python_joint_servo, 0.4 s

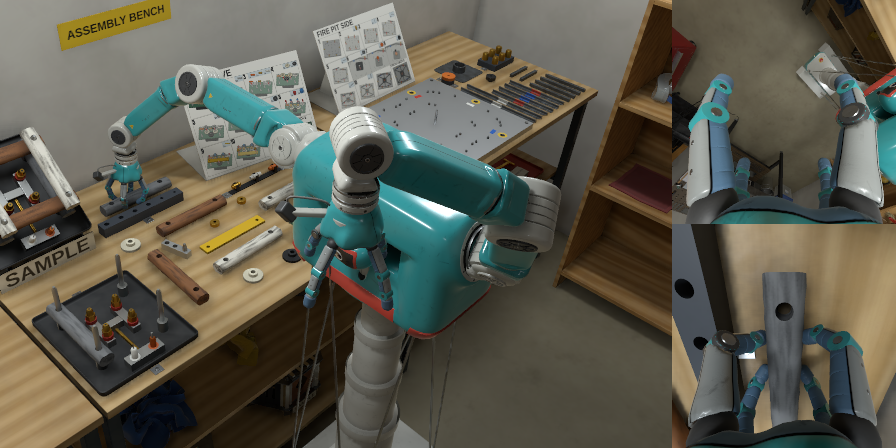R joints 20 101 -84 62 -28 43 -107, 182 -792 17, 10 0 -100, -70 -71 -7, 48, tips 0 -30 122, 31 0 122, 0 31 122, -30 0 122. L joints 140 53 -102 59 -47 116 -54, 433 236 576, 1 0 -100, 0 -100 0, 126, tips 0 73 123, 73 0 123, 0 -73 123, -73 0 123. Torso joints 517. Base. Camera 1003 702 1240, -59 -52 -62, -69 72 6
right.servo_j([0.348, 1.764, -1.472, 1.077, -0.482, 0.757, -1.873])
right.gripper.move(0.048)
right.move_thumb(0.000, -0.030, 0.122)
right.move_index(0.031, 0.000, 0.122)
right.move_middle(0.000, 0.031, 0.122)
right.move_ring(-0.030, 0.000, 0.122)
left.servo_j([2.435, 0.931, -1.775, 1.031, -0.812, 2.017, -0.943])
left.gripper.move(0.126)
left.move_thumb(0.000, 0.073, 0.123)
left.move_index(0.073, 0.000, 0.123)
left.move_middle(0.000, -0.073, 0.123)
left.move_ring(-0.073, 0.000, 0.123)
torso.move(0.517)
base.move(0.000, 0.000, 0.000)

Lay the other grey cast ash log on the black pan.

right.servo_j([0.375, 1.892, -1.444, 1.166, -0.523, 0.816, -1.830])
right.gripper.move(0.033)
right.move_thumb(0.000, -0.009, 0.114)
right.move_index(0.001, 0.000, 0.109)
right.move_middle(0.000, 0.000, 0.108)
right.move_ring(0.000, 0.000, 0.108)
left.servo_j([2.435, 0.933, -1.776, 1.032, -0.812, 2.017, -0.943])
